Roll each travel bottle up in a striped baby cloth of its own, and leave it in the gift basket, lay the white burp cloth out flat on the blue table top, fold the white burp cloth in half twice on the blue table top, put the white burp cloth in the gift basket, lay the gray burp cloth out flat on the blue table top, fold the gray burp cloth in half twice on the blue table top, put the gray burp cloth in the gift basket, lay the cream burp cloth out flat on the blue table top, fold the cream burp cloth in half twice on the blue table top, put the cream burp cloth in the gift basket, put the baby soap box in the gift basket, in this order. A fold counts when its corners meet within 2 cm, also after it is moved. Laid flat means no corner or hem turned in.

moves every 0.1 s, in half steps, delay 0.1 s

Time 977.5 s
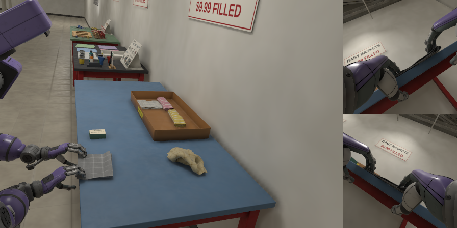C521 R430670478570550551540413530051t515515625i521580625m504581625r487578621e406637380 L420671514586550507450587496052t515486624i521418625m504418625r487421622e296646505

R498498499501500498500t500504500i500497500m500498500r500496500 L491494495499500497500t500496500i500505500m500505500r500504500
R498496499t500501500m500498500r500498500 L491494495t500497500i500505500m500505500
R496496499503500499500t500504500i500495500m500495500r500496500 L489494494501500496500t500496500i500505500m500505500r500505500
R496496499t500504500i500495500r500497500 L489494494t500497500i500505500m500505500r500504500
R496494499501500498500t500504500i500495500m500495500r500496500 L489496494t500497500i500505500m500505500r500505500
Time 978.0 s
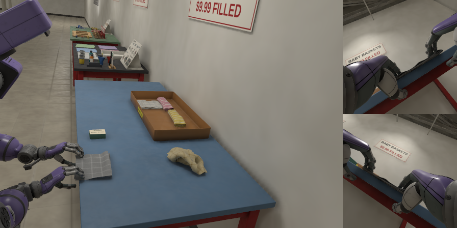C521 R429669478571548552539412528040t515520625i521575625m504575625r487573621e406637380 L417669512588548507452588496041t515481624i521425625m504424626r487427622e294644504

R498494499501500498500t500504500i500495500m500495500 L491496495501500498500t500497500i500505500m500505500r500503500
Rt500504499i500498499m500498499r500496500 L493496495t500499500i500501500m500501500r500502500
Rt500501500i500498500m500498500r500499500 Lt500496499i500504499m500502499r500504500
R498500499t500504500i500497500r500496500 Lt500499500i500502500m500502500r500500499
Rt500510498i500494499m500497499 Lt500497500i500503500m500502500r500503500
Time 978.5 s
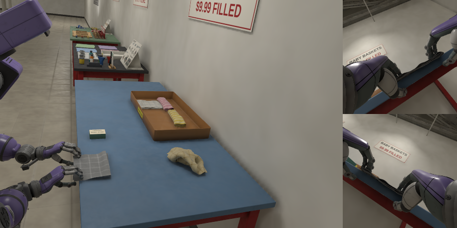C521 R428668478571547552538412528030t515526624i521570625m504570625r487568621e405637379 L416668511588547507453588497032t515477624i521430625m504429625r487431621e293644503

R500500500t500501500i500499500m500499500r500499500 Lt500491499i500506499m500503499r500503500
Rt500496500r500503500 Lt500499500i500502500m500501500r500501500
Lt500502501i501499500r500497500
Lm499500500r500496500
hold
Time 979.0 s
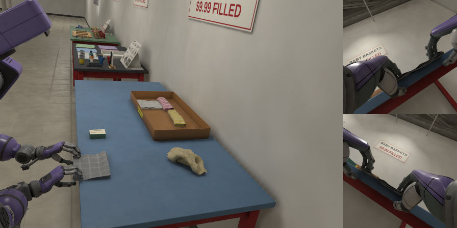C521 R428668478571547552538412528031t515524624i521570625m504570625r487570621e405637379 L416668511588547507453588497031t515476625i521430625m504430625r487430622e293644503

Rm500499500 Lt500499500r500501500
R500498500r500495500 Lt500497499i500501500r500505500
R500496500t500505499i500497499m500498499r500494500 L502498501t500492498i499504499m500502499
R499494502t500502501i500497500m500497500r500498500 L502496501t500497500i500503500m500503500r500502500
R499494502t500503500i500496500m500495500r500497500 L501496498t500498500i500504500m500505500r500502500
R503492503t500502500r500496500 L503492499t500499501i500504501r500505500
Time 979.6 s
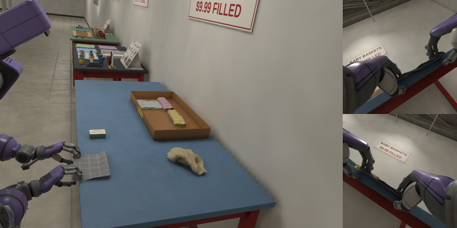C521 R428667478571547552538412528026t515526624i521568625m504567625r487566622e405637379 L416668511588547507453588497024t515471624i521432625m504432625r487434622e293644503

R508490503t500504500i500496500m500495500r500495500 L509488499t500497500i500505500m500505500
R508490503i500496500m500495500r500495500 L508488501i500506500m500505500r500505500
R504492501t500503500i500496500m500495500 L504490500t500496500i500506499m500505500
R500494500t500504500i500496500m500496500 L500494500i500505500m500505500
Ri500496500 Lt500497500
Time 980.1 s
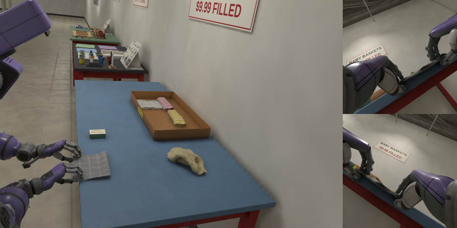C521 R429665478571547552538412528015t516531624i521562625m504560625r487559622e406636379 L417665511588547507453588497012t515467624i521440625m504439625r487441622e293644503

Rt499504500 Lt500496499i500503499r500505500
Rt500503499m500498499r500496500 Lt501489497i499507498m501503499r500506500
R498500499t501509497i500495498m500496499r500494500 L499500502t501484494i499510496m501505498
Rt501515495i500491497m500494498 L497500501
Lt501490496i500508497r500501500
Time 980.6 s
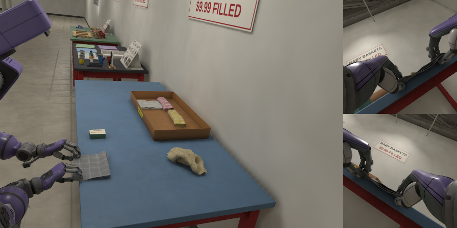C521 R429665478571547552538412528004t516538623i521557625m504556625r487554622e406636379 L417665511588547507453588497003t515461623i521443625m504443625r487447622e293644503

R501500498t501512496 L500500500t501489496i500509497
R501496498i499492497r500498500 L500496500t501488496i500510497
R500492500t501512496i499491497m501495498 L500492500
Lr500501500
R500498500 Li499510496m500505498
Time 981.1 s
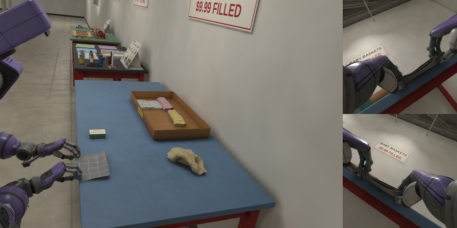C521 R429664478571547552538412528002t516540623i521557625m504556625r487552622e406636378 L417664511588547507453588497001t516460623i522443625m504443625r487447622e293643503

Rt501512496r500499500
Rm500494498
Lt501488495
Ri499490497
Rt501513495r500499499
hold
Rm500494498r500498500
Rt501514495
R502498501 L500498500
R506492502499500502500i500490496m500494497 L504492501499500502500
R509486503496498505500 L509486503498502506500
R517476506495498507500 L516478508498502510500t501488496
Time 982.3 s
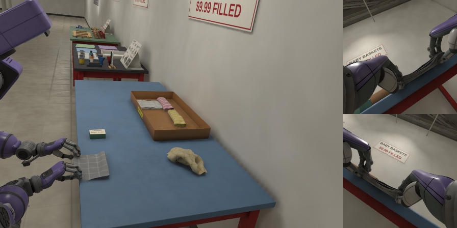C521 R429663478570549552539413529002t516538624i521556625m504554625r487550622e407635378 L417663511587548507452588496001t516460623i522444625m504443625r487448622e293643504

R526468510494498511500 L522468510497504514500
R529460513491496518500t500510497i499493498m501495498e531470492 L529460513495504519500
R531456514488496521500t500505499i499495499m500497499e536466494 L533458514494504523500r500501500
R535458515487496523500e537466499 L536460513495502526500
R535464515487498525500t500506498m500496499r500499500 L534462512496502528500i499510496
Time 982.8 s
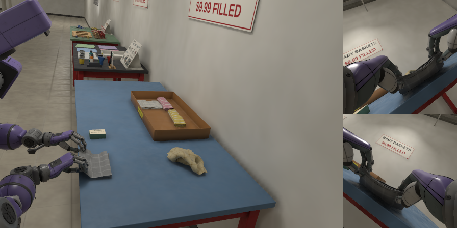C521 R436654481561562549550421537002t516538624i521556626m504554626r487550622e415628376 L424654514579562502438579495001t516460623i522444625m504443625r487449622e299646514

R533466514487498525500t500507498i500495498 L532466512496502528500
R531468514486498527500 L532468512494502528500
R529466513484498526500t500509497i500494498r500499499 L530468511493502530500
R528468510484500526500t500508498 L527468512495500530500
R524464511486500527500i499495498 L524462511495500530500
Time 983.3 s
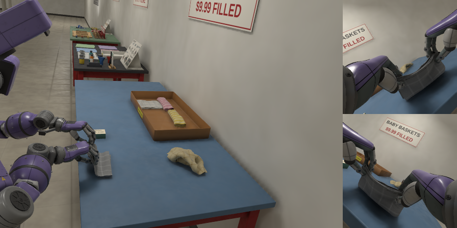C521 R445645485542582540567443548002t516538624i521555626m504554626r487549621e424619379 L432645518558581497419558492001t516460623i522444625m504443625r487449622e317651526

R522460510486500527500t500509497i499494498m500496498e545454523 L523460508493500530500
R518458509486500527500r500499500e544450525 L521458508493500530500
R518456509484500526500e540450525 L519456507495500530500
R519454507484500526500e536450528 L519452507495500530500
R521452508487500525500t501510497i500494498m501496498e533450527 L521452508494500528500
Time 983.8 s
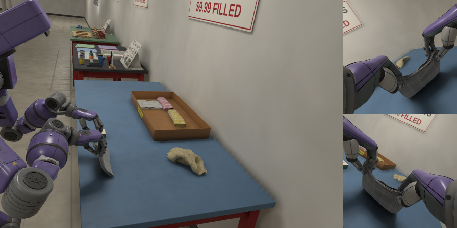C521 R449635487523593529577464553002t515537624i521555626m503553626r487548621e435607386 L437635519537593493407536490001t516460623i522444625m504443625r487449622e346649535

R520450509487502523500t500509497i500495498 L521450508495500526500
R520448509488500521500 L520448509495500524500
R520450509489500519500 L520450509496500522500
R523448508489500517500 L523448508496500522500e581442528
R521450508492500516500 L523450508498500518500e567434538
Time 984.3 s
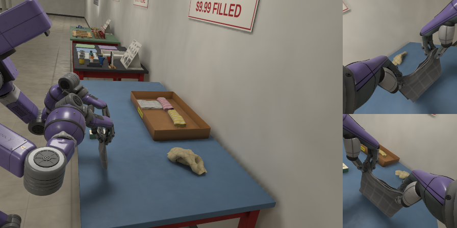C521 R454622489505598519582485556002t516537624i521555625m504553626r487548621e442596393 L441622521516598488402515489001t516460623i522444625m504443625r487449622e371637541

R520450509492500516500 L520450509498500516500e556432540
R516456508493500512500 L516456508497500514500e541440534
R515462506495500509500 L514462507498500510500e529446530
R511472504496500505500 L511472504500500506500e519460524
R508480503497500503500 L508482503500500504500e511472517
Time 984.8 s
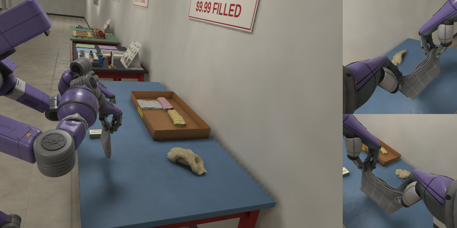C521 R458611490493599512583498556002t516537624i521555625m504553626r487548621e445588399 L446611523503599486401502489001t516460623i522444625m504443625r487449622e381622550

hold
L502496501
L500500500
R500500500 Lt501487495
hold
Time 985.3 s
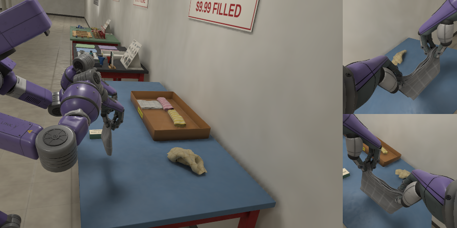C521 R458609491493599511583500556002t516537624i521555625m504553626r487548621e445587400 L446609523502599487401500489001t516460623i522444625m504443625r487449622e382620551

hold
hold
hold
hold
hold
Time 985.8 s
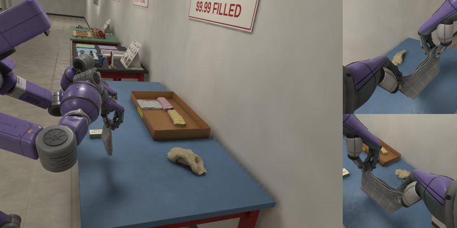C521 R458609491493599511583500556002t516537624i521555625m504553626r487548621e445587400 L446609523502599487401500489001t516460623i522444625m504443625r487449622e382620551

hold
hold
hold
hold
hold
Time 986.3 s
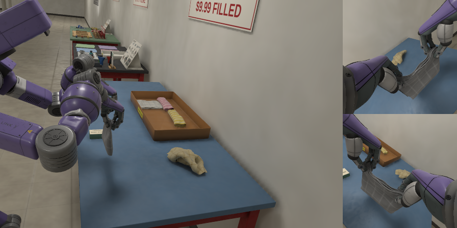C521 R458609491493599511583500556002t516537624i521555625m504553626r487548621e445587400 L446609523502599487401500489001t516460623i522444625m504443625r487449622e382620551

hold
hold
hold
hold
hold
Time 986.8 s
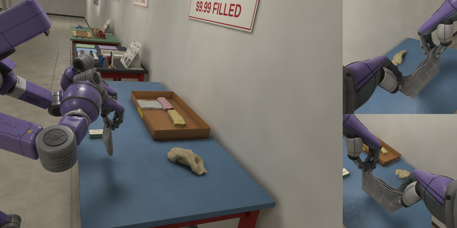C521 R458609491493599511583500556002t516537624i521555625m504553626r487548621e445587400 L446609523502599487401500489001t516460623i522444625m504443625r487449622e382620551

hold
B501501500
B502503500
B503506500
B503509500
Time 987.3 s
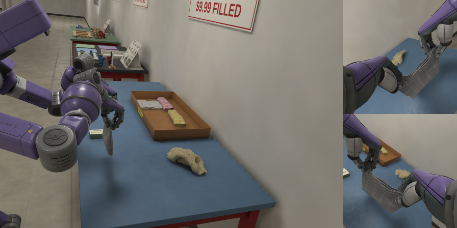C521 R459609491493599512583500556002t516537624i521555625m504553626r487548621e445587401 L446609524502599487401500489001t516460623i522444625m504443625r487449622e382620552

B504511500
B506513500
B507515500
B508518500
B509521500
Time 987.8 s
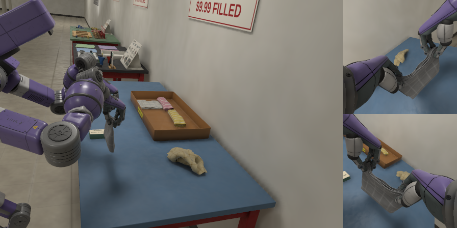C521 R459609499493599512583500556002t516537624i521555625m504553626r487548621e445587409 L447609531502599487401500489001t516460623i522444625m504443625r487449622e383620560

B510523500
B511525500
B512526500
B513528500
B513530500
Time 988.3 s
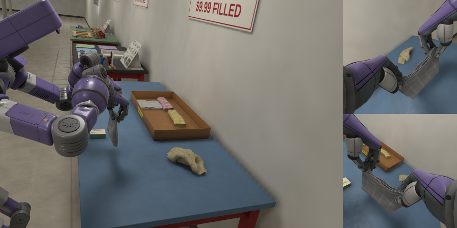C521 R460609513493599512583500556002t516537624i521555625m504553626r487548621e446587424 L448609545502599487401500489001t516460623i522444625m504443625r487449622e384620575

B514532500
B515534500
B516536500
B516537500
B517538500
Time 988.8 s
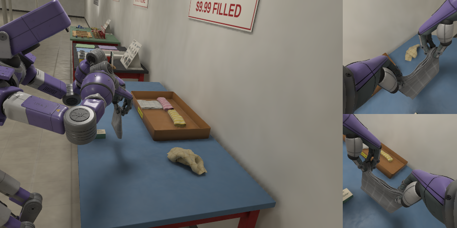C521 R461609532493599512583500556002t516537624i521555625m504553626r487548621e448587443 L449609564502599487401500489001t516460623i522444625m504443625r487449622e385620594

B517539500
B517539500
B518540500
B518540500
B518541500
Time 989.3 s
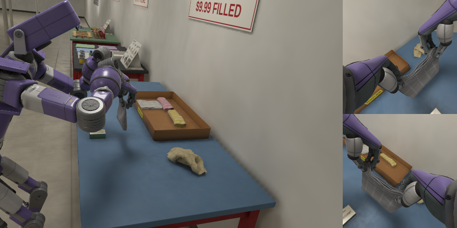C521 R463609557493599512583500556002t516537624i521555625m504553626r487548621e449587466 L450609590502599487401500489001t516460623i522444625m504443625r487449622e386620617

B518541500
B518541500
B518541500
B519541500
B518541500
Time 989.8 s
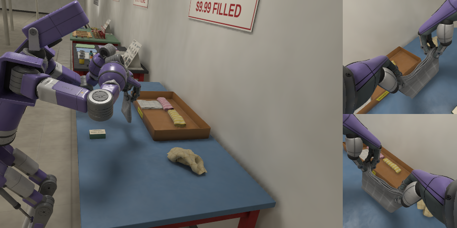C521 R464609578493599512583500556002t516537624i521555625m504553626r487548621e451587490 L452609611502599487401500489001t516460623i522444625m504443625r487449622e388620641

B518541500
B518540500
B518539500
B516538500
B516537500
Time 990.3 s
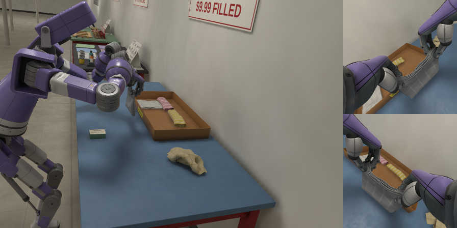C521 R466609601493599511583500556002t516537624i521555625m504553626r487548621e452587513 L453609634502599487401500489001t516460623i522444625m504443625r487449622e389620664

B515535500
B515534500
B515533500
B514530500
B513529500
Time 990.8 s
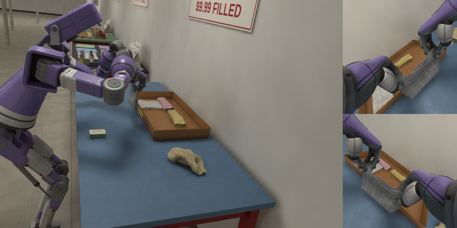C521 R467609621493599511583500556002t516537624i521555625m504553626r487548621e453587532 L455609654502599486401500489001t516460623i522444625m504443625r487449622e391620683

B512527500
B511525500
B510523500
B509521500
B508518500
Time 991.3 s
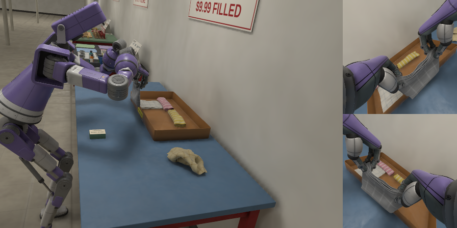C521 R468609636493599511583500556002t516537624i521555625m504553626r487548621e454587546 L456609669502599486401500489001t516460623i522444625m504443625r487449622e391620697

B507516500
B506514500
B505512500
B504509500
B503506500
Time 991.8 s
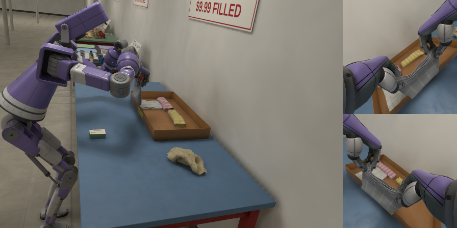C521 R468609644493599511583500556002t516537624i521555625m504553626r487548621e455587554 L456609677502599486401500489001t516460623i522444625m504443625r487449622e392620705

hold
hold
hold
hold
hold
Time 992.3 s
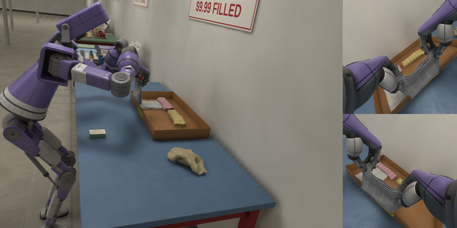C521 R468609645493599512583500556002t516537624i521555625m504553626r487548621e455587554 L456609678502599487401500489001t516460623i522444625m504443625r487449622e392620705

hold
hold
hold
hold
hold
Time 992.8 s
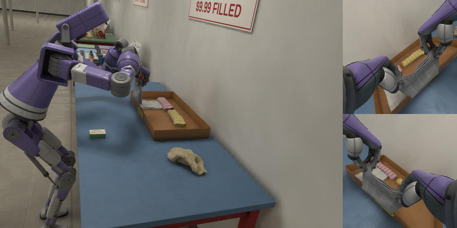C521 R468609645493599511583500556002t516537624i521555625m504553626r487548621e455587554 L456609678502599487401500489001t516460623i522444625m504443625r487449622e392620706

hold
hold
hold
hold
R507500498 L507500498
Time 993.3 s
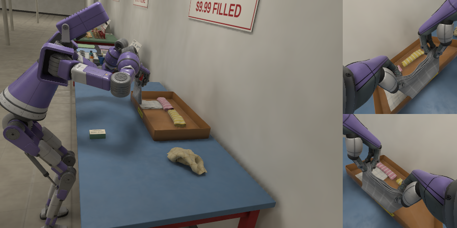C521 R468609645493599511583500556002t516537624i521555625m504553626r487548621e455587554 L456609678502599487401500489001t516460623i522444625m504443625r487449622e392620706

R514500497 L514500497e504488508
R523500496499500502500 L523500496499500502500e505476517
R529500496 L531500497e506470517
R538502495499500504500 L537502497499500504500e512468513
R543504492 L543502494500500504500e516466508
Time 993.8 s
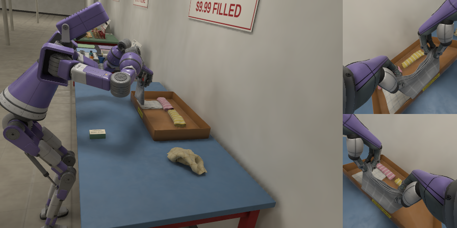C521 R474609644491599511583501556002t516537624i521555625m504553625r487548621e455587554 L463609677500599486401498489001t516460623i522444625m504443625r487449622e394614708

R548504492497500503500 L547502494500500504500e519464505
R546506491496500505500 L545504493499500504500e520474497
R536518496495500507500 L536518496498500506500
R527530497495502507500 L527530497499500508500
R518540498496500505500 L520540499500500506500
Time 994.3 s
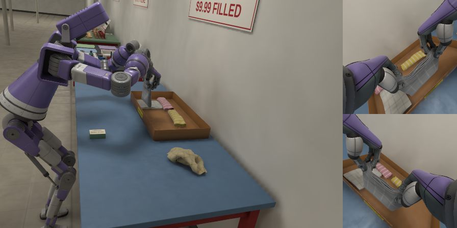C521 R485613643486599507582508556002t516537624i521555625m504553625r487548621e455588555 L473613675494599486401492489001t516460623i522444625m504443625r487449622e399609707

R513544499497500503500 L513544500500500506500
R511544500497500503500 L509546499
R510546502497500503500 L510544502500500504500
R510544502496500505500 L512544502500500504500
R512546502 L512546502498500506500
